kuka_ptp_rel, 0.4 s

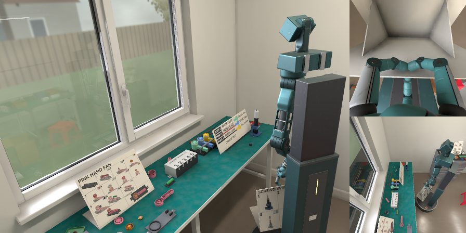R joints 67 -21 76 21 -83 56, 98 -29 659, -27 3 -96, -57 -81 14, 3, tips 0 -8 132, 7 4 132, -11 6 135. Torso joints 766. Base. Camera -1091 918 1803, 91 -18 -37, -24 -97 -10

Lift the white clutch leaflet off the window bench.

PTP_REL {A1 -0.20, A2 0.12, A3 -0.19, A4 0.10, A5 0.12, A6 0.13}
GRIP(0.0)
SET_torso({t1 -35.0})
